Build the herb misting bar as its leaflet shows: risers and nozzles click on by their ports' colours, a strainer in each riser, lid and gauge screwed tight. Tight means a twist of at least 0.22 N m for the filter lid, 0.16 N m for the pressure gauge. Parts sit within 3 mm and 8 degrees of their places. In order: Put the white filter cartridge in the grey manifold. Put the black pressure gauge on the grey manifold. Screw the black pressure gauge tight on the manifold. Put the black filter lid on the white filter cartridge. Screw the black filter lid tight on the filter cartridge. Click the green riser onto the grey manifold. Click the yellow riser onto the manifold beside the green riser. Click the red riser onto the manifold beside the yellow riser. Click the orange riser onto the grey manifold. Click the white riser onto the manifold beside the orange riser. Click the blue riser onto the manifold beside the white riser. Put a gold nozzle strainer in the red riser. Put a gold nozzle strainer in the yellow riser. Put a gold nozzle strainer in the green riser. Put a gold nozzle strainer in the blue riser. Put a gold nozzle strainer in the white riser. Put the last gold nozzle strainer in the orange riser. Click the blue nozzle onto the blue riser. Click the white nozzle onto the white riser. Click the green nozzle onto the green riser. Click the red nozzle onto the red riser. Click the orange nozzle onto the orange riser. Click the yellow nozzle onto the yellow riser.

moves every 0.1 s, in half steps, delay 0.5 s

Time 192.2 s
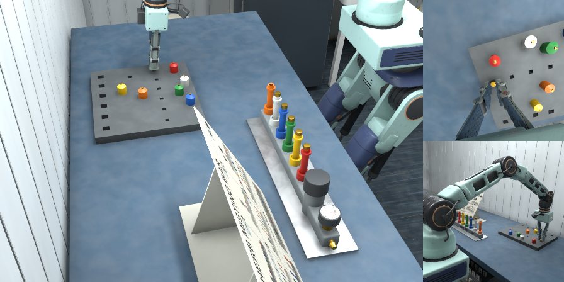C538 R458691591491600497521499402014e545588595

R598468426
R596468425
R596468425
R598468427
R598468426
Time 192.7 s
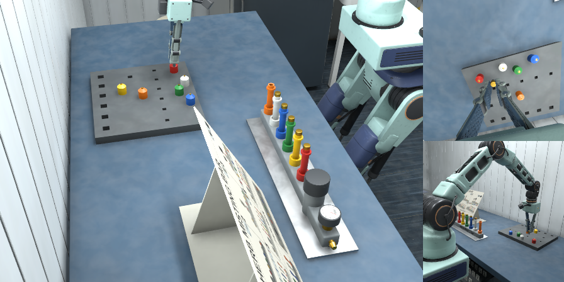C538 R479681575490599497520499402014e563569588

R596468425
R596470425
R596468425500502498500
R596468427
R586474433
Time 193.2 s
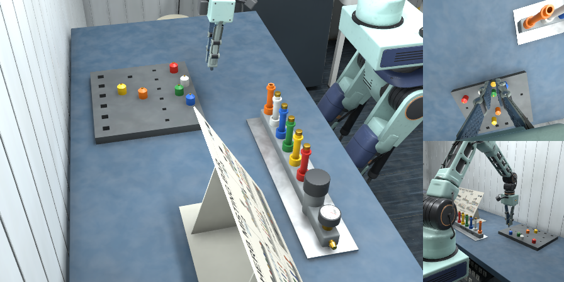C538 R506672555490599498520500402014e584556583

R574484443
R544504464
R520520483
R505518497
R500506500
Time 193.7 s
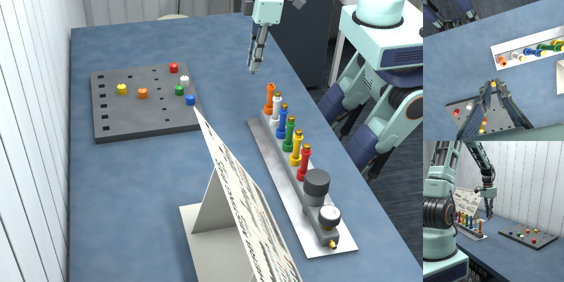C538 R532663535490599499519501402014e599549583

hold
hold
R500506500
R500510500
R500514500e502504490
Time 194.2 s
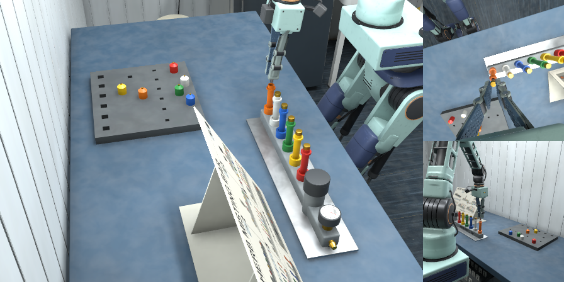C538 R538665530491600499519500402014e601549582

R500516500e500504488
R500518500
R500518500
R500512500
hold
R500500500
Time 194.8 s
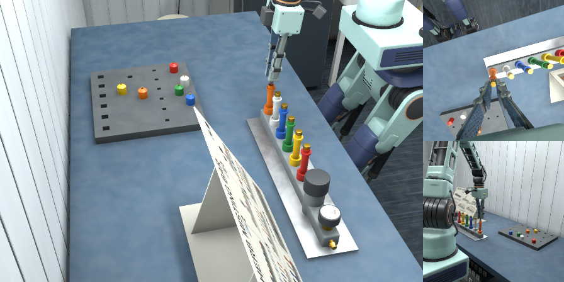C538 R538668530491600499519501402014e601550580

hold
R500500500500500500510
hold
hold
hold
hold
